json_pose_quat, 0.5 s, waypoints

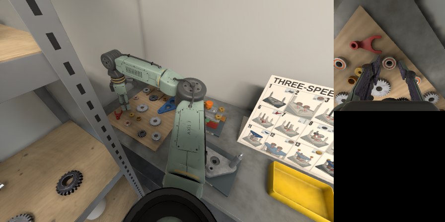R 751 261 40, 0 0 -100, 96 29 0, 45. Base. Head 3 44. Camera 238 4 492, 72 4 -69, 5 -100 0
{"arm": {"position": [0.751, 0.261, 0.040], "rotation": [0.001, -0.594, -0.804, -0.001], "gripper": 0.045}, "base": [0.000, 0.000, 0.000], "head": [0.054, 0.766]}

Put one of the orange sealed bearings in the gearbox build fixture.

{"arm": {"position": [0.751, 0.261, 0.036], "rotation": [0.001, -0.593, -0.805, -0.002], "gripper": 0.025}}
